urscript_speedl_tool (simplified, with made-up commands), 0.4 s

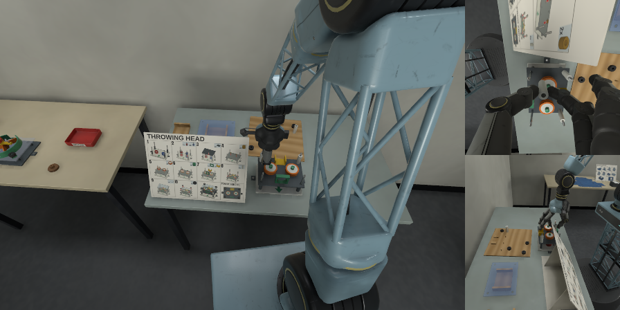R 130 688 535, 1 100 3, 10 -3 99, 13, tips 0 -18 176, 30 96 176, 0 18 178, -30 98 175. Base. Camera 1713, 0 79 62, 100 0 0

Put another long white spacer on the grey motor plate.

speedl(in_tool([-0.004, -0.075, 0.024, 0.01, 0.01, -0.02]), a=5)
rq_move(255)
set_thumb([0.000, 0.000, 0.000])
set_index([0.000, 0.000, 0.000])
set_middle([0.000, 0.000, 0.000])
set_ring([0.000, 0.000, 0.000])
set_base([0.000, 0.000, 0.000])
